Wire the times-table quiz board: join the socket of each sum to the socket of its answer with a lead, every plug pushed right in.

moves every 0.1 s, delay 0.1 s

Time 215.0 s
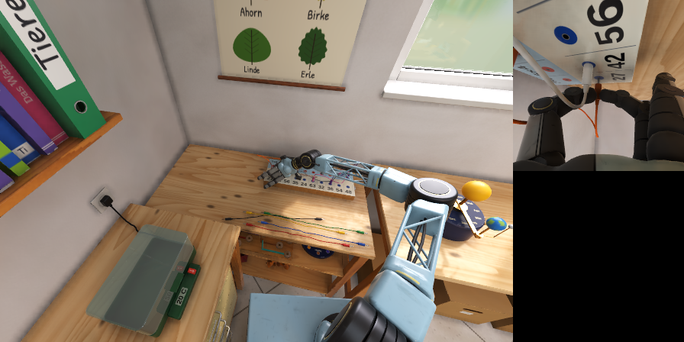C547 R523719459440569540446502416004t500485659i530605672m500512661r470597676e637640346

R500505500
R500504500
hold
hold
hold
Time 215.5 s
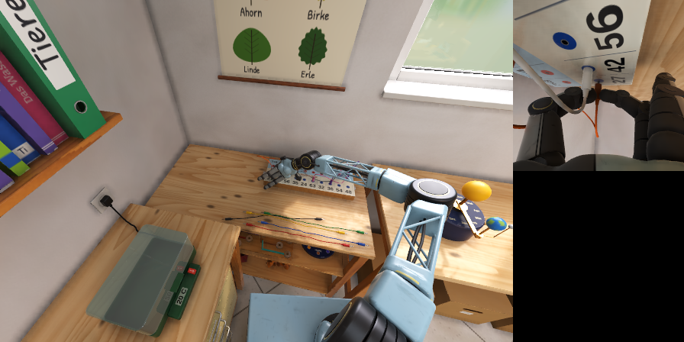C547 R523721459440569540446502416004t500485659i530605672m500512661r470597676e637640346

hold
R500500500
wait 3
Rt500511493i500502499m500482490
Rt500503499i500501500m500495498
Rt500499500m500501500
hold
Rt500498500m500502500
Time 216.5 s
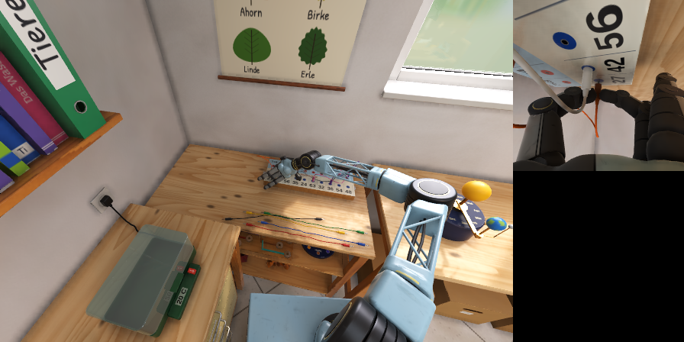C547 R523721459440569540446502416004t500484659i530605672m500512661r470597676e637640346

hold
Rt500496499i500507495m500504499r500509495
Rt500496499i500508495m500505499r500516491
Rt500497499i500514490r500520487
Ri500510493r500517488
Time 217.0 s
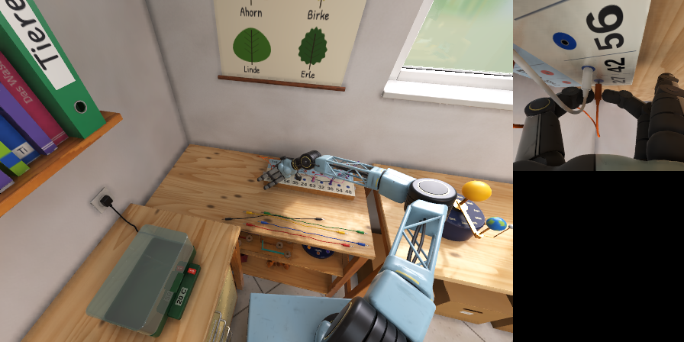C547 R523721459440569540446502416013t500480659i530609669m500517660r470608670e637640346

R499499500i500507495r500511491
R498495501498500501500i500506495r500507494
R497491502496501501500i500505495r500503497
R496490502495502502500i500505496r500505496
R495491502495501502500t500501500i500505496
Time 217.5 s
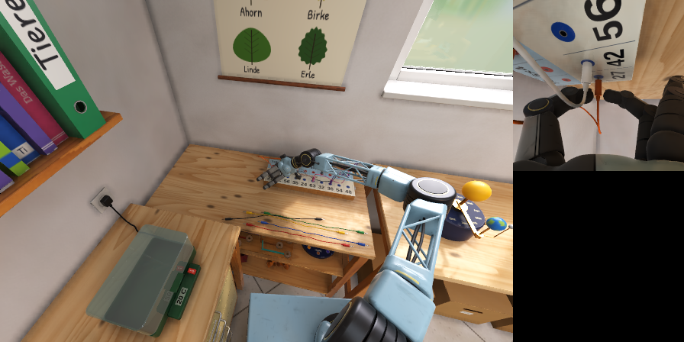C547 R523718459439570538445498416016t500479658i530619662m500518660r470620661e636640347

R496495501
R498499500499500500500i500504496
Ri500502498
hold
Rt500502500m500497500
